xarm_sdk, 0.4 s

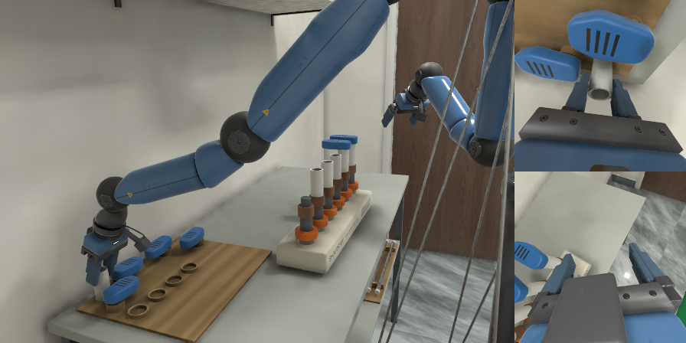R 489 -398 314, 65 -29 -71, -40 -91 0, 94. L 551 618 70, 32 19 -93, -50 87 0, 39. Base. Camera -384 793 542, 80 -54 -27, -57 -82 -5
right.set_servo_cartesian([488.8, -398.0, 313.7, 179.9, -44.9, -23.8])
right.set_gripper_position(850)
left.set_servo_cartesian([551.0, 617.6, 70.1, -179.9, 21.9, -149.9])
left.set_gripper_position(351)
base.move(0.0, 0.0, 0.0)

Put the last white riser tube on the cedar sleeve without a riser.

right.set_servo_cartesian([488.8, -398.0, 313.6, 179.9, -44.9, -23.8])
left.set_servo_cartesian([550.5, 617.2, 75.0, -179.9, 21.9, -149.9])
left.set_gripper_position(237)
base.move(0.0, -0.1, 0.0)
